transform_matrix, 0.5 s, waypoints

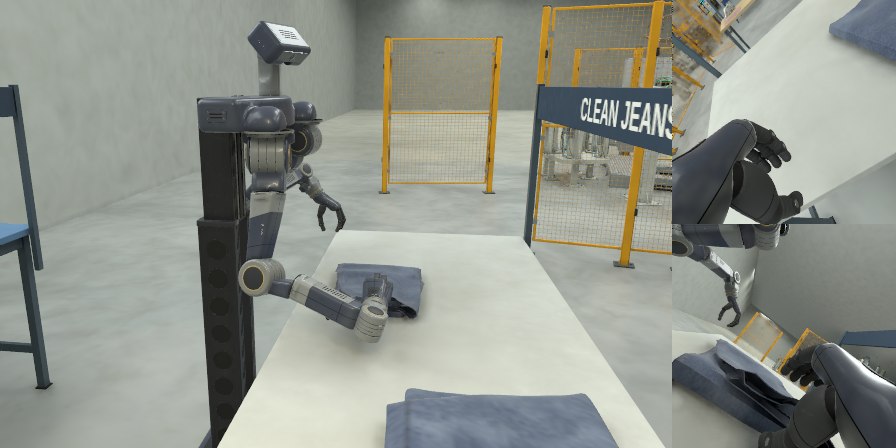R 339 -144 50, 0 79 -62, 1 62 79, 72, tips 15 3 124, 21 90 125, 4 90 125, -12 90 121, -28 92 108. L 128 466 88, 0 -1 -100, -100 0 0, 37, tips 15 -21 124, 21 -73 126, 4 -73 126, -12 -73 122, -28 -75 109. Base. Camera 443 -1530 616, -14 96 -25, 99 15 0
right matrix: -1.000 0.005 -0.002 0.339 0.002 0.618 0.786 -0.144 0.005 0.786 -0.618 0.050; gripper: 0.072; thumb: 0.015 0.003 0.124; index: 0.021 0.090 0.125; middle: 0.004 0.090 0.125; ring: -0.012 0.090 0.121; little: -0.028 0.092 0.108
left matrix: 0.005 -1.000 -0.001 0.128 -1.000 -0.005 -0.007 0.466 0.007 0.001 -1.000 0.088; gripper: 0.037; thumb: 0.015 -0.021 0.124; index: 0.021 -0.073 0.126; middle: 0.004 -0.073 0.126; ring: -0.012 -0.073 0.122; little: -0.028 -0.075 0.109
base: 0.000 0.000 0.000

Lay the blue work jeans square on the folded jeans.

right matrix: -1.000 0.001 0.001 0.339 0.001 0.644 0.765 -0.114 0.001 0.765 -0.644 0.045; thumb: 0.015 0.004 0.124
left matrix: 0.005 -1.000 -0.002 0.128 -1.000 -0.005 -0.006 0.466 0.006 0.002 -1.000 0.088; thumb: 0.015 -0.020 0.124; index: 0.021 -0.073 0.125
